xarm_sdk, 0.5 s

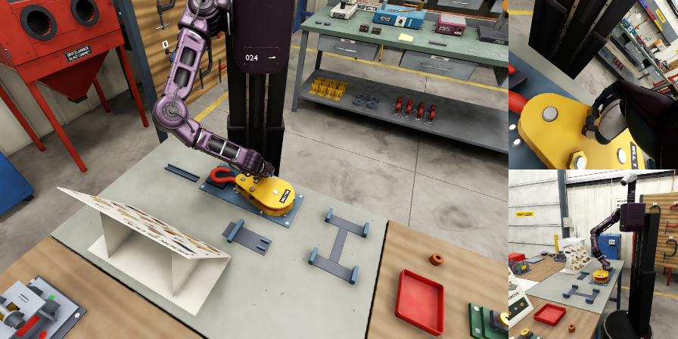R 246 3 60, 0 0 -100, -83 56 0, 6, tips 16 26 90, 15 52 91, 5 36 57, -8 34 51, -17 33 46. Base. Camera 918 -58 787, -70 4 -71, 4 100 2
arm.set_servo_cartesian([246.4, 2.8, 59.9, -179.9, 0.1, -124.2])
arm.set_gripper_position(61)
arm.move_thumb(15.5, 25.9, 90.3)
arm.move_index(14.9, 52.0, 91.1)
arm.move_middle(5.5, 36.5, 57.3)
arm.move_ring(-8.0, 33.8, 51.5)
arm.move_little(-17.3, 33.3, 46.2)
base.move(0.0, 0.0, 0.0)

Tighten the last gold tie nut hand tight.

arm.set_servo_cartesian([246.5, 2.2, 59.8, -180.3, 0.2, -185.3])
arm.set_gripper_position(0)
arm.move_thumb(15.6, 35.8, 85.6)
arm.move_index(17.4, 41.1, 86.4)
arm.move_middle(5.5, 37.5, 52.8)
arm.move_ring(-7.9, 34.7, 47.6)
arm.move_little(-17.8, 34.3, 43.1)
base.move(0.1, -0.1, 0.0)
